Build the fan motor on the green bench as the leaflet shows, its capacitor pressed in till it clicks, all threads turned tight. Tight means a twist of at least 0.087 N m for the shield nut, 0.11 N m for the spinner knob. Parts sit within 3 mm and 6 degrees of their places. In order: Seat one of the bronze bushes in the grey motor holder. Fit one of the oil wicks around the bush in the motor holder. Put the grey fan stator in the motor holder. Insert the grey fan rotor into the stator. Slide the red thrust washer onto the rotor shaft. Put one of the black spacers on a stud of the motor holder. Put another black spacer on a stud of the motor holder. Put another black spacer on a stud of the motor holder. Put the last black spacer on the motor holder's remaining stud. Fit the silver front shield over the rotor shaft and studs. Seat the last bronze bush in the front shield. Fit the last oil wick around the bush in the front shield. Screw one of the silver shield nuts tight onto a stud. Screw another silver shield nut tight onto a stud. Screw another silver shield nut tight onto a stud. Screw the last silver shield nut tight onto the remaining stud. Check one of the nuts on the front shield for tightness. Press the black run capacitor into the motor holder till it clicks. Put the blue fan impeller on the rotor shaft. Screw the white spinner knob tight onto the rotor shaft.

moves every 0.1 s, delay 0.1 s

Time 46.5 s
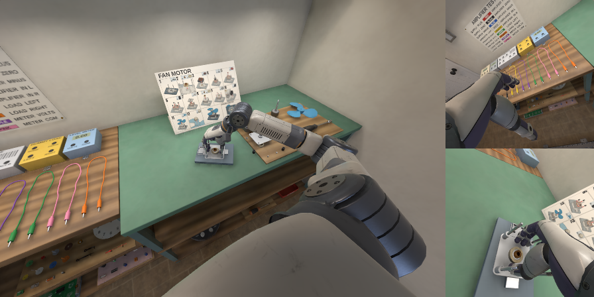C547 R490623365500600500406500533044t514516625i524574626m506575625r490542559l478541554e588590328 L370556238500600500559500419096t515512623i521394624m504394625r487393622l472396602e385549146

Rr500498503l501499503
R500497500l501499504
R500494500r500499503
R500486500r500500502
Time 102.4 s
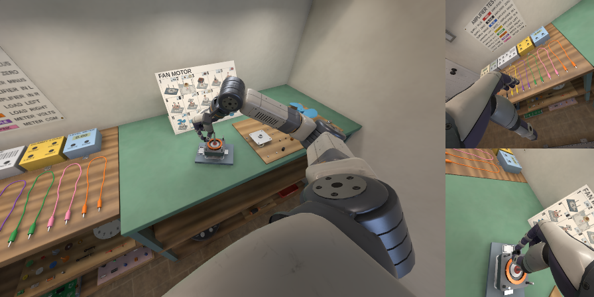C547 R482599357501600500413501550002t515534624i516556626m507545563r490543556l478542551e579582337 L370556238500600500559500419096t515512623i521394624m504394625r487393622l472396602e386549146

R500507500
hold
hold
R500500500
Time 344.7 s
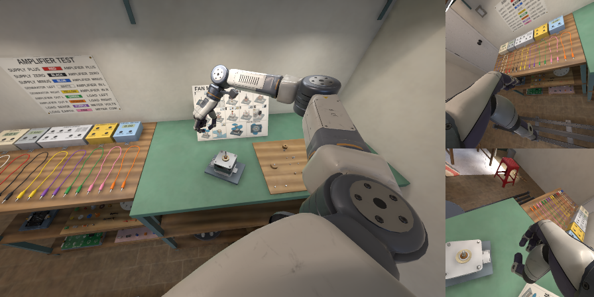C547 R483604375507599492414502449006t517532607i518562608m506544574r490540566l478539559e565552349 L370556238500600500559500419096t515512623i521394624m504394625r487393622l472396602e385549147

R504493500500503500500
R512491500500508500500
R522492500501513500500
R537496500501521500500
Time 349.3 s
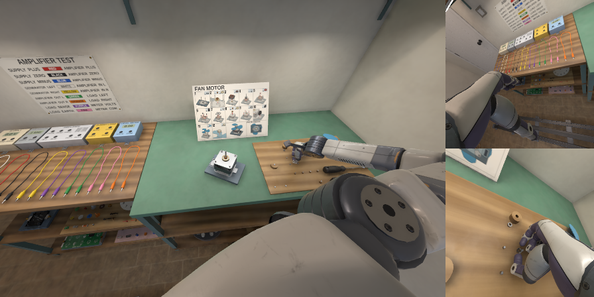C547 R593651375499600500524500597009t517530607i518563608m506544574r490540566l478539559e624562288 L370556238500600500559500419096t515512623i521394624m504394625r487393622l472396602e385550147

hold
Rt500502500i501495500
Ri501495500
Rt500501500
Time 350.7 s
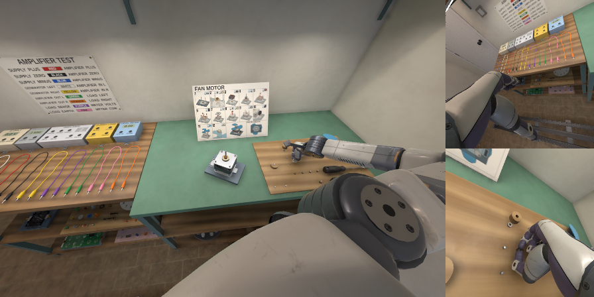C547 R593651375499600500524500597000t518536606i519556608m506544568r490540561l479539555e624562288 L370556238500600500559500419096t515512623i521394624m504394625r487393622l472396602e385550147

Rm500500497r500501498l500501498
R501499500
R501496500
R500492500500499500500i501496498m500501499r500501499l500501499
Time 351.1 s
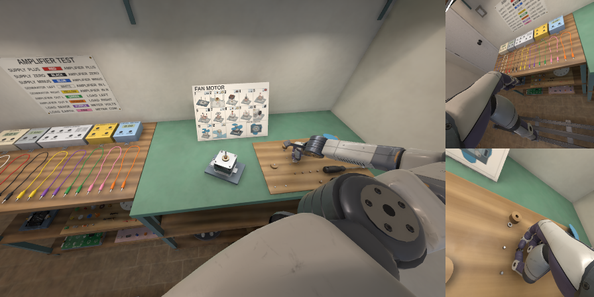C547 R593651375499600500524500597000t518535606i519556608m506544565r490541558l478541553e624562288 L370556238500600500559500419096t515512623i521394624m504394625r487393622l472396602e385549147

R499486500500496500500
R496479499500491500500
R493472498500485500500
R487469497500478500500e504485487
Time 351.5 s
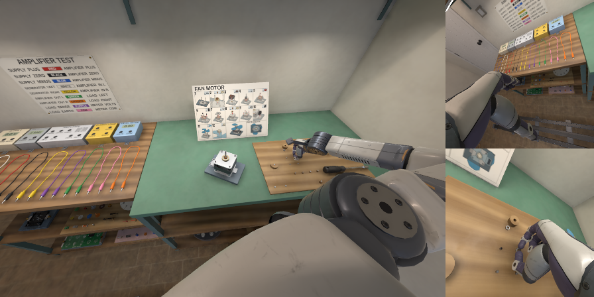C547 R592645375500600500517500598000t518535606i519556608m506545564r490542557l478542552e625560286 L370556238500600500559500419096t515512623i521394624m504394625r487393622l472396602e385549147

R482469496501473501500e503481491
R479474496501470501500e501477496 Le500500501
R477479495501468501500e499474502
R477483495500468501500e498478506
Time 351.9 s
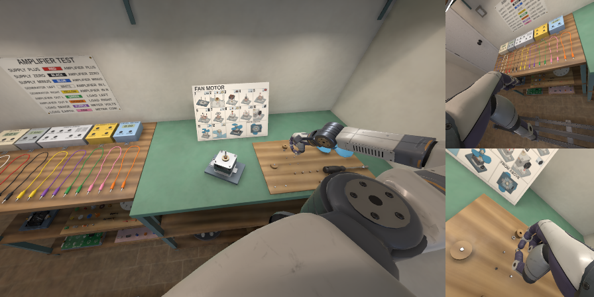C547 R585634373499600501482499598000t518535606i519556608m506545564r490542557l478542552e626552283 L370556238500600500559500419096t515512623i521394624m504394625r487393622l472396602e385549147

R477486496500469501500e498486507
R477487496500469501500e499498505
R477489495501469501500
R476489495501468501500
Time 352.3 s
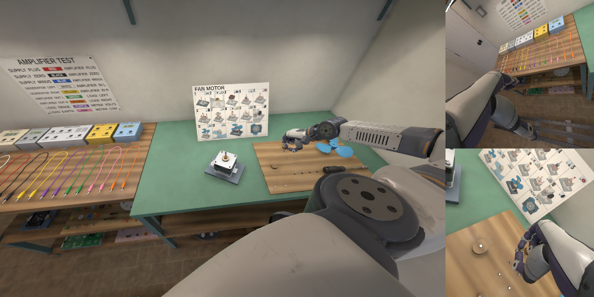C547 R577629371498600500445499584000t518535606i519556608m506545564r490542557l478542552e625547285 L370556238500600500559500419096t515512623i521394624m504394625r487393622l472396602e385549147

R476490495500468501500
R475491495500467501500
R476491495500468501500
R477492495500468501500
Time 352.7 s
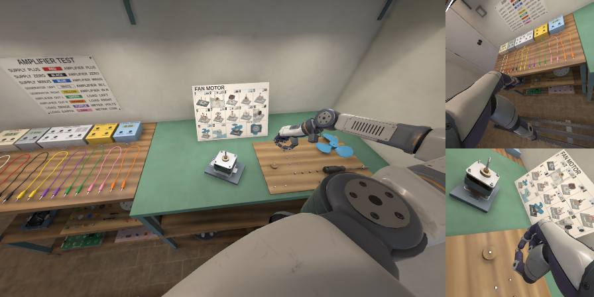C547 R567625369497600500416498554000t518535606i519556608m506545564r490542557l478542552e624552288 L370556238500600500559500419096t515512623i521394624m504394625r487393622l472396602e385550147

R477492495500468501500
R477493495500468501500
R476493495499469501500
R476493495499469501500
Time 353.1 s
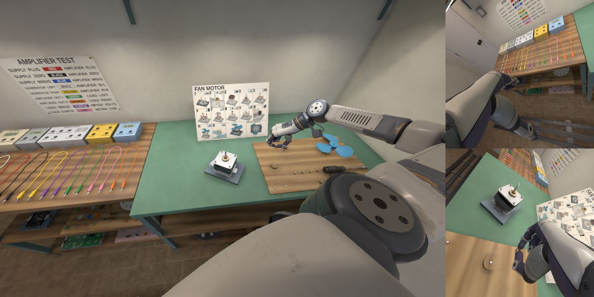C547 R559622367497600499401497516000t518535606i519556608m506545564r490542557l478542552e622554297 L370556238500600500559500419096t515512623i521394624m504394625r487393622l472396602e385550147

R476493495499469501500
R477494495499469501500
R477494495499469501500
R476494495499469500500
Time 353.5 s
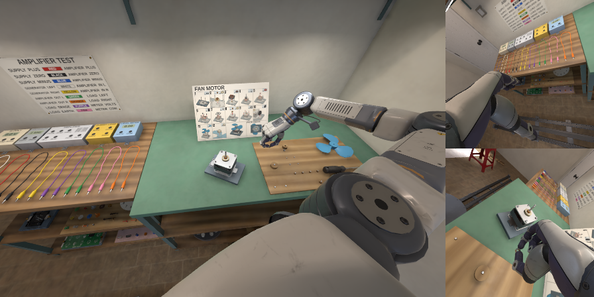C547 R550620365496600497403495475000t518535606i519556608m506545564r490542557l478542552e616554308 L370556238500600500559500419096t515512623i521394624m504394625r487393622l472396602e385550147

R476495495500469500500
R476495496500469500500
R476495495499469500500
R476495495499469500500
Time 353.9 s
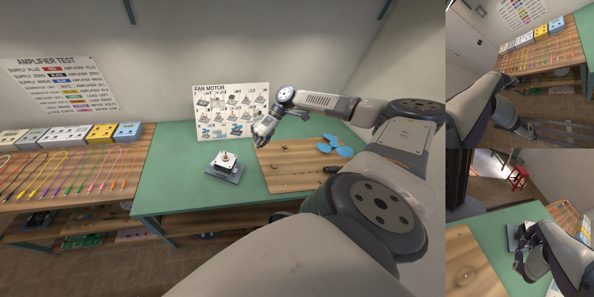C547 R541618364498600495421495438000t518535606i519556608m506545564r490542557l478542552e608553320 L370556238500600500559500419096t515512623i521394624m504394625r487393622l472396602e385550147

R476495495499469500500
R476495495499468500500e468495529 Le501500500
R476496495499468500500e466494527
R476496495499469500500e466494525
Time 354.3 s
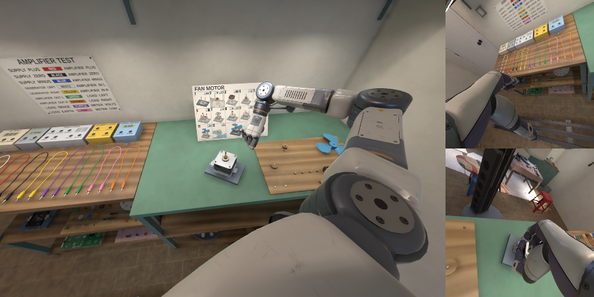C547 R532616362500600494453494412000t518535606i519556608m506545564r490542557l478542552e597553332 L370556238500600500559500419096t515512623i521394624m504394625r487393622l472396602e385550147

R476496495499469500500e465495523
R476496495500469500500
R476497494500469500500
R476498494499469499500
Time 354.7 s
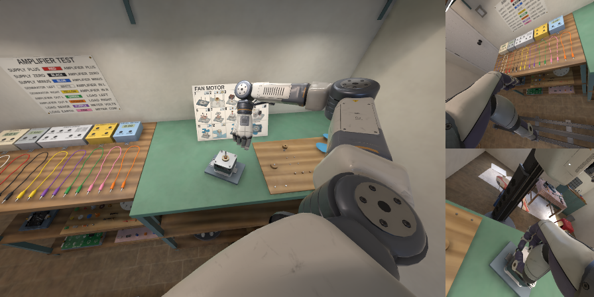C547 R523614360502600494492494400000t518535606i519556608m506545564r490542557l478542552e584550341 L370556238500600500559500419096t515512623i521394624m504394625r487393622l472396602e385550147

R476498494499469499500t500503499i501495497r500501500
R475498495500469499500
R476498495500469500500e464497512
R476499494500469499500e464494510
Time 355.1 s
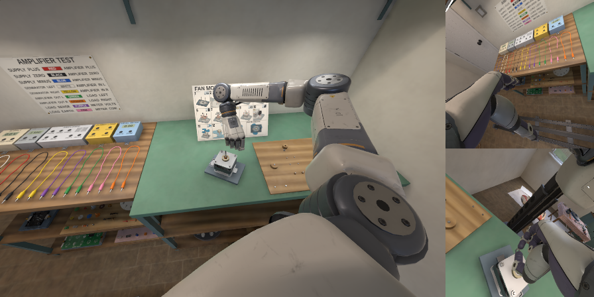C547 R514613358506600495532493406000t518535607i519555607m506545564r490542557l478542552e571550347 L370556238500600500559500419096t515512623i521394624m504394625r487393622l472396602e385550147

R476499494500469499500e461490509
R476501494500469499500e461487507
R476502494500469499500e463489505
R476504494500469500500t500504498i500497499e463487503
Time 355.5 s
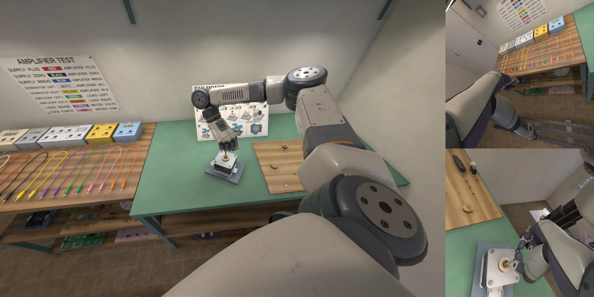C547 R505613356509600498567492426000t518535607i519555607m506545564r490542557l478542552e557547350 L370556238500600500559500419096t515512623i521394624m504394625r487393622l472396602e385550147

R477507494500469500500e465488501
R477512495500469500500e466492500
R478518495500469499500
R483523496500474499500
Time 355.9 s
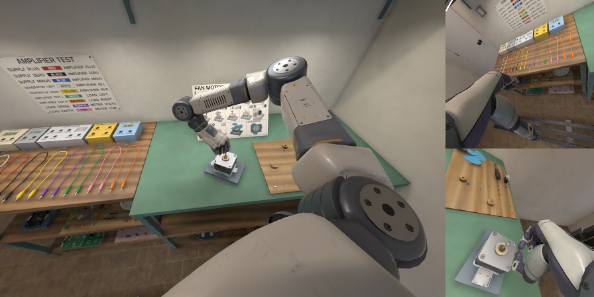C547 R496616354509600501591492459000t517535607i519555608m507545564r490542557l478542552e543542351 L370555238500600500559500419096t515512623i521394624m504394625r487393622l472396602e385550147

R489527497500481499500
R495524498500489500500
R498518499
R500511500501498501500
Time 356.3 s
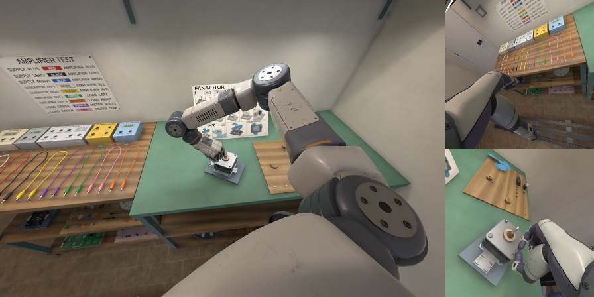C547 R492625353510599503598491481000t517535607i519555608m507545564r490542557l478542552e535546351 L370555238500600500559500419096t515512623i521394624m504394625r487393622l472396602e385550147

R500507500
R500503500
hold
hold
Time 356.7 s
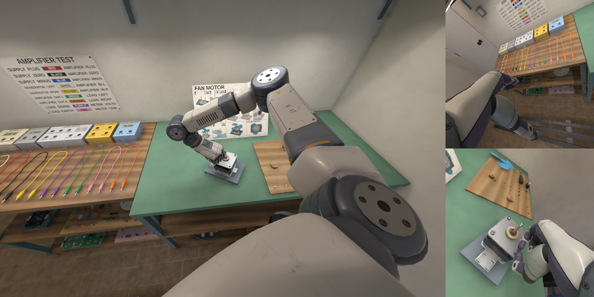C547 R492628353509599504598492482000t517535607i519555608m507545564r490542557l478542552e534548351 L370555238500600500559500419096t515512623i521394624m504394625r487393622l472396602e385550147

R501501499
R501503498
R501504498
R500504499
R500503500
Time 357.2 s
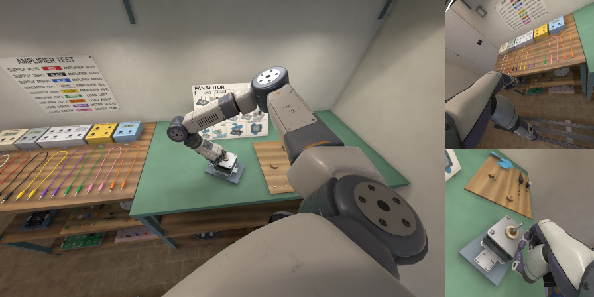C547 R493629352509599504598492482000t517535607i519555608m507545564r490542557l478542552e534548351 L370555238500600500559500419096t515512623i521394624m504394625r487393622l472396602e385550147

R500503500
R501503501
R501503501
hold
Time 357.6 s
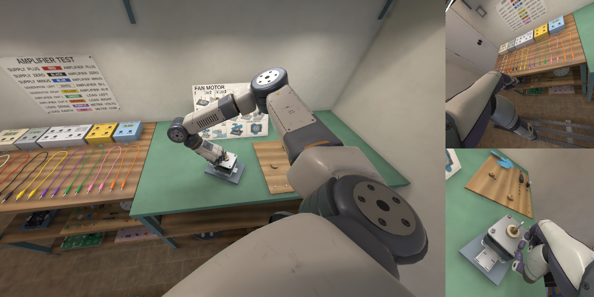C547 R493630352509599504598492482000t517535607i519555608m507545564r490542557l478542552e534549351 L370555238500600500559500419096t515512623i521394624m504394625r487393622l472396602e385550147

R500502500
R501502500t501505498i500498500
R501502500499501500500
R501502500499506500500i500499500
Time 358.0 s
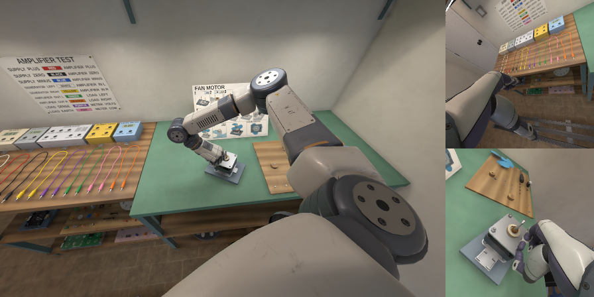C547 R492630353509599504598492482000t517536606i519552606m507545564r490542557l478542552e534549351 L370555238500600500559500419096t515512623i521394624m504394625r487393622l472396602e385550147

R501502500500514500500e499501500
R501502500500529499500
R500502500500544499500
R500502500499556500500e517513502
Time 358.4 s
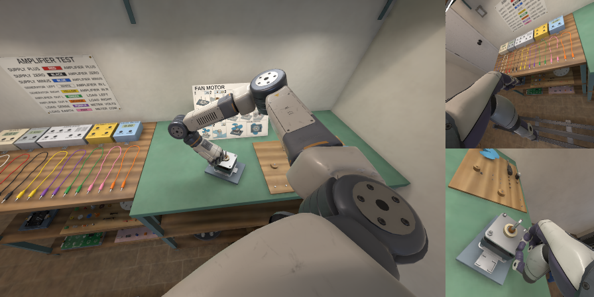C547 R492630353510599502591491459000t517536606i519551606m507545564r490542557l478542552e534550352 L370555238500600500559500419096t515512623i521394624m504394625r487393622l472396602e385550147

R500502501500564500500
R500501501500568500500e536509501
R500501501500569500500
R500501501499569500500e554504496
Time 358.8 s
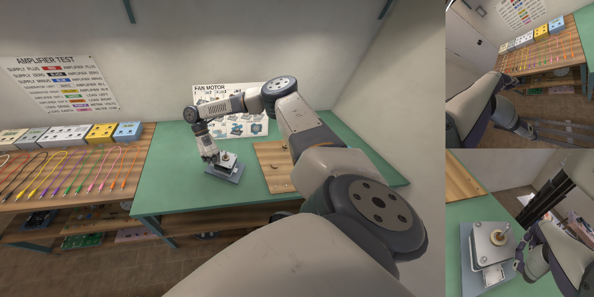C547 R491631353508599494533492406000t517536606i520551606m507545564r490542557l478542552e542554352 L370556238500600500559500419096t515512623i521394624m504394625r487393622l472396602e385550147

R500501501499568500500
R501501501499564500500e561498488
R501501501500556501500
R500501500500536501500
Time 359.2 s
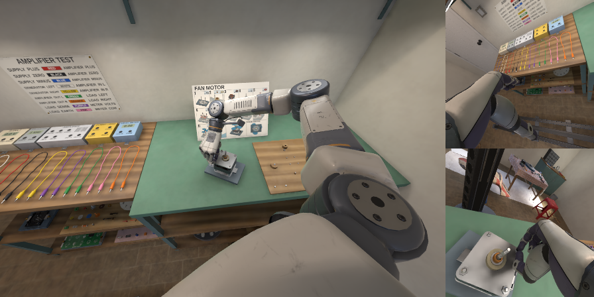C547 R491630353501599490452491413000t517536606i520551606m507545564r490542557l478542552e563555349 L370555238500600500559500419096t515512623i521394624m504394625r487393622l472396602e385549147

R500501499500517501500
R499501499
Rt501504498i500499500
hold
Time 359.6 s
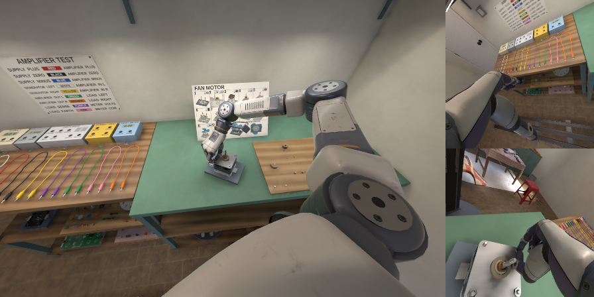C547 R491630354498599490433491426000t517537606i520551606m507545564r490542557l478542552e572554346 L370555238500600500559500419096t515512623i521394624m504394625r487393622l472396602e385550147

Ri500500501m500499501l501499501
Rt500501499i499504501m500499505r500499502l501498503
R499501498503490497500t500498500i499508502m500497506r500498506l501497504
R499502496510472491500t500497500i498510502m500500507r500499504l500499506e470490510
R499502496512453490500t500496501i498509503m500500505r500499503e452488514
R500500497507440493500i499507503m500501504r500500502e444492513
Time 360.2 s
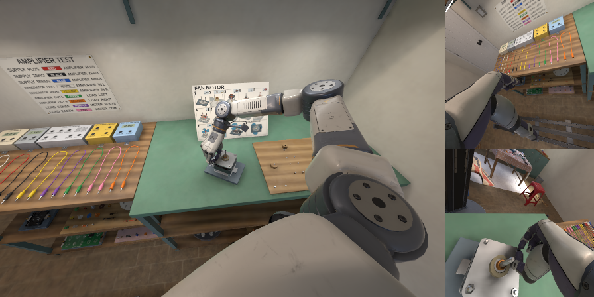C547 R491631353503600494444497417000t517535606i519556606m507542570r490541562l479539556e568554348 L370555238500600500559500419096t515512623i521394624m504394625r487393622l472396602e385550147

R500499498498434496500i500502501l500500502
R501498499494432497500r500500502e445500506
R501500499493431497500t500501500i500498499r500500502
R502501499493432497500e457495500
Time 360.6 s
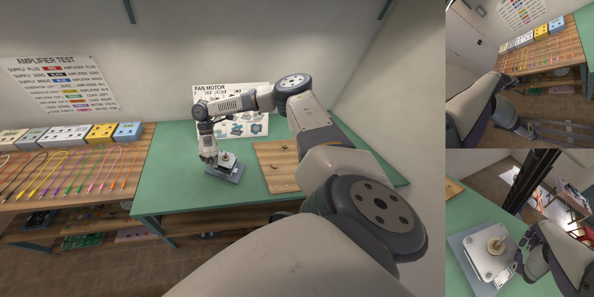C547 R492631353509600504521502402005t517533607i518562609m507543574r491541564l478539559e549552351 L370556238500600500559500419096t515512623i521394624m504394625r487393622l472396602e385549147

R501502499493432497500
R501501500494432497500e473491498
R501501500495445498500
R501500500497468498500
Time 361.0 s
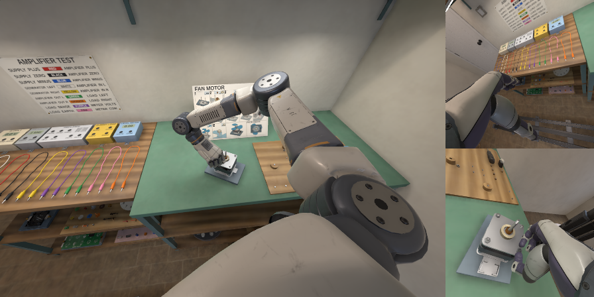C547 R492631353509600503589493454004t517533607i518561608m507543574r491540565l478539560e535551352 L370556238500600500559500419096t515512623i521394624m504394625r487393622l472396602e385550147

hold
hold
hold
Rt500499500i500495500
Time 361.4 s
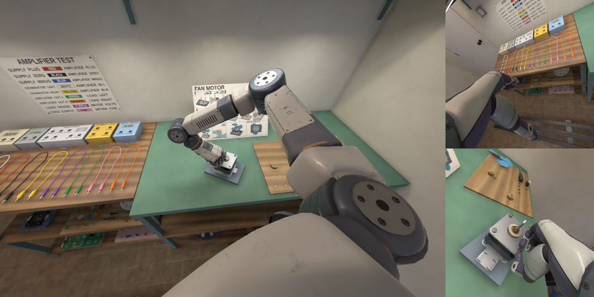C547 R492631353510599503598491481004t517533607i518561608m507543574r491540565l478539560e533549351 L370556238500600500559500419096t515512623i521394624m504394625r487393622l472396602e385550147

hold
hold
R500500500500502500500i501495500
R500500500501507501500i500497500
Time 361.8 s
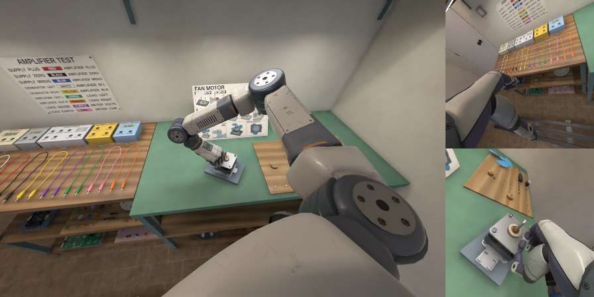C547 R492631353510599503598491480002t517533607i518557608m507543574r491540565l478539560e533549351 L370556238500600500559500419096t515512623i521394624m504394625r487393622l472396602e385550147

R499500500502514501500t501503498i501497498l500500499
R499501500503528501500t501507497i501495496m500500497r499500497l501500497e505504501
R498501500504542501500t501509496i502493495 Le500500500
R498500500505555502500t500506497i501494496m500500497e519506502
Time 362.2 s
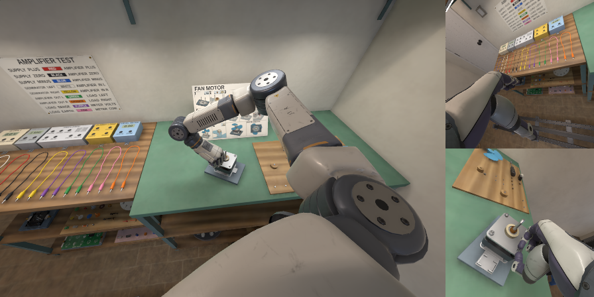C547 R492632353510599504593492463000t518534606i519555608m507543573r490540565l478539559e534551352 L370556238500600500559500419096t515512623i521394624m504394625r487393622l472396602e385550147

R498500500506562502500t500507497i501492495m500500497r500500497l501500498
R498500501506565503500m500500497l501500498e537503501
R499500501506566503500m500500497r500500497l501500498
R499500502506566503500m500500497r500501497l500500498e552498496
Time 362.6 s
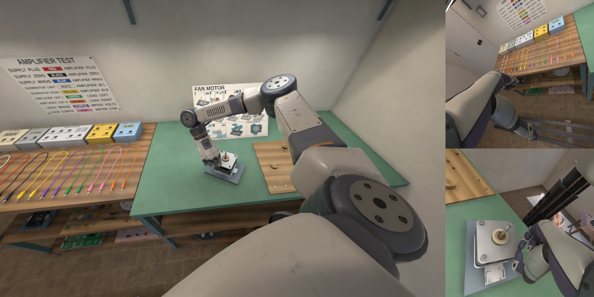C547 R492632353510599504541499409000t518535606i519555608m507544569r490540561l479539556e543553352 L370556238500600500559500419096t515512623i521394624m504394625r487393622l472396602e385550147

R499500502506566502500
R500500502506562502500m500500497r500501497l500500498e553495490
R500500502505554502500
R500500501503534502500
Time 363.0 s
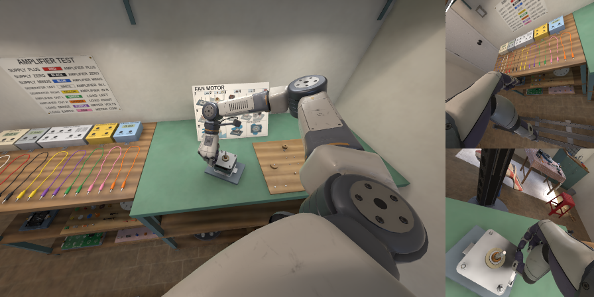C547 R491632353510599503459507409000t517535606i519555608m507544566r490541558l479539554e563552349 L370556238500600500559500419096t515512623i521394624m504394625r487393622l472396602e385550147

R500500500502515501500m500501498r500501499l500501499
hold
Rt501504498i501495497l500501499
Rt501502499i501497498r499501499l500501499
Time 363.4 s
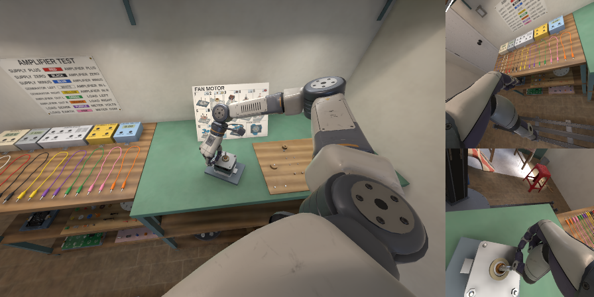C547 R491632353510599503433509426000t517535606i519555608m507544563r490542557l478540552e570552347 L370556238500600500559500419096t515512623i521394624m504394625r487393622l472396602e385550146

Rt500501499i500498499r500501500
Rt499500500i500499500r500499500l500500501
R501500500499490500500t500498500i500502500r500499501l500499501
R501500499497473499500t500496501i500503500e477501508
R500500499496455499500t500497500
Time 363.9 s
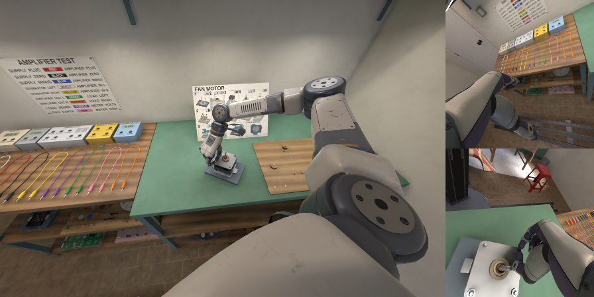C547 R491632354510599504436509424001t517534606i519556608m507545563r490542557l478541552e570552347 L370556238500600500559500419096t515512623i521394624m504394625r487393622l472396602e385550146

R499499499494442498500t500501500e448502513
R500499499494436498500t500502500i499503500m500499505r500499504l501500502
R500498499494434497500m500498507l501498503e445499506
R501499498494434497500m500499509l501499505
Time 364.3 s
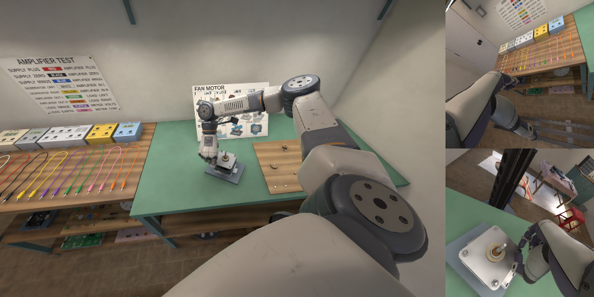C547 R491631353509600504498504400004t517533606i518559608m507544564r490541558l478540553e554553351 L370556238500600500559500419096t515512623i521394624m504394625r487393622l472396602e385550147

R501500499494433497500r500500502e455496501
R502502499494433497500m499501504r500500502
R502502500494433497500r500500502l500500502e471490498
R502502500495447497500r500500502
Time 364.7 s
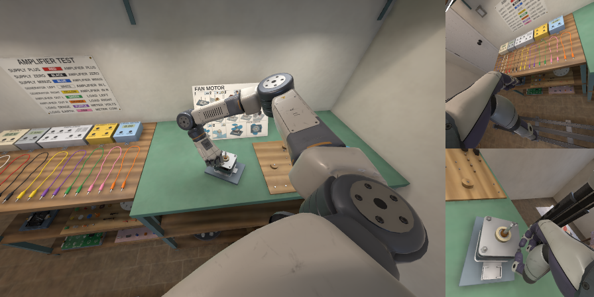C547 R492631353509600504575496433004t517533606i518561608m507543573r490540562l478539557e538552352 L370556238500600500559500419096t515512623i521394624m504394625r487393622l472396602e385550147

R501500501497469498500m500500501r500500502l500500502
Rr500500502
Rr500500502
hold
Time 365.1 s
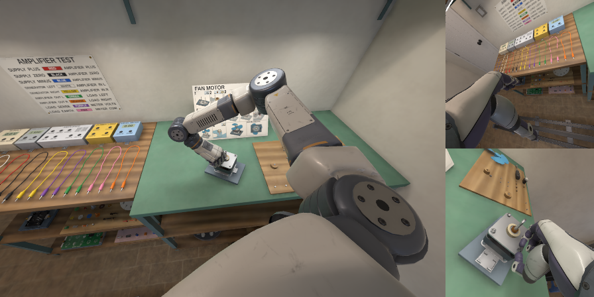C547 R492631353510599503597491476004t517533606i518561608m506543574r490540565l478539559e533549351 L370556238500600500559500419096t515512623i521394624m504394625r487393622l472396602e385550147

Rt501504500i501495500
hold
Rt500499500i501495500
R500501500500501500500i501494500
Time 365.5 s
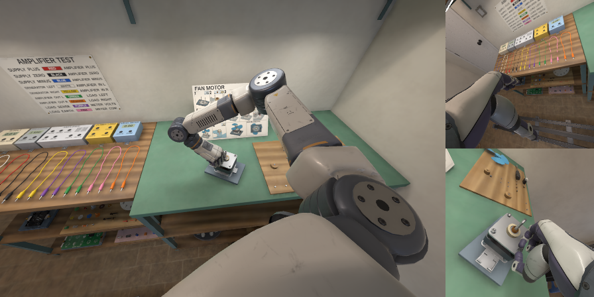C547 R492631353510599503597491476001t518535607i519558608m506543574r490540566l478539560e533549351 L370556238500600500559500419096t515512623i521394624m504394625r487393622l472396602e385550147

R500501500500502500500t500499499i500498499
R500501500501506500500t500504498i500496497m500500499r500500499l501500499
R499500500502513501500t501508496i501494495m500500497r500500497l501500497
R499500500503527501500t501508496i501493495
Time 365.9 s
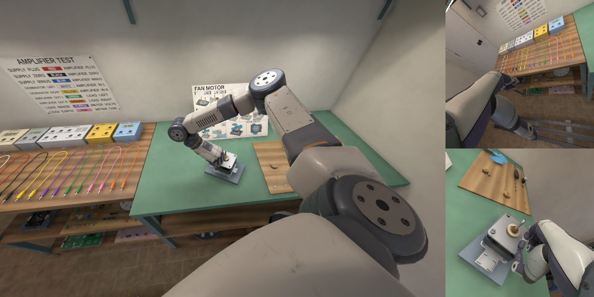C547 R492631353510599503596491473001t517534606i519555608m506543574r490540566l478539560e533550351 L370555238500600500559500419096t515512623i521394624m504394625r487393622l472396602e385550147

R498500500504541502500t501509496i502492495m500500497r500500497e512506501
R498500500505554502500m500500497r500500497l501501497
R498500501506561502500m500500497e528503502
R499500501506564502500m500500497r500500497
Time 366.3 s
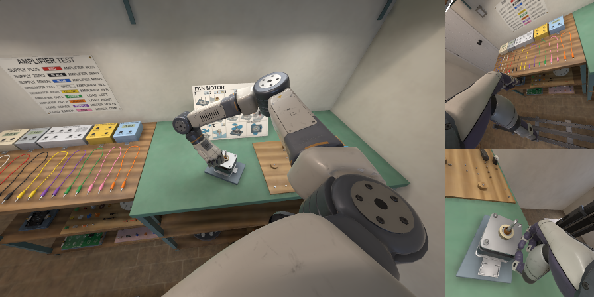C547 R492632353510599504573496432000t518535606i519556608m506544570r490540562l479539556e537552352 L370556238500600500559500419096t515512623i521394624m504394625r487393622l472396602e385550147

R499500502506565502500m500500497r500501497l500500498e546500498
R499500502506565503500
R500500502506565503500m500500497r500501497l500500498e555497492 Le501499500
R500500501506561502500
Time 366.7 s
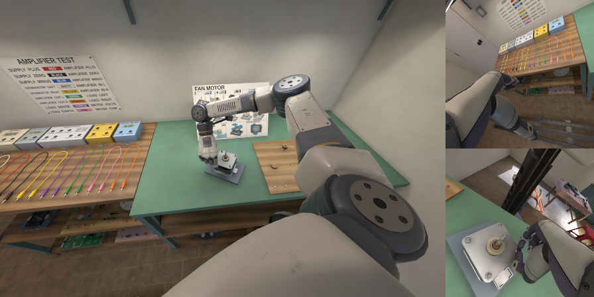C547 R491632353510599504498504400000t518535606i520556608m506544566r490541559l479540553e553553351 L370556238500600500559500419096t515512623i521394624m504394625r487393622l472396602e385550147

R500500501505553502500
R500500500503533502500m500501498r499501499l500501499
R500500500502515501500
hold
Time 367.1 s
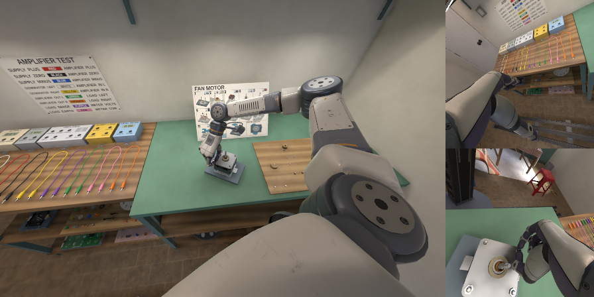C547 R491631354510599503435509424000t517535606i520556608m506544564r490541557l479540552e570552347 L370556238500600500559500419096t515512623i521394624m504394625r487393622l472396602e385549147

hold
hold
Rt500504498i500496498
R500500499500496500500t501500500i500499500
R500500499498481500500t500498500i500502500e484498504
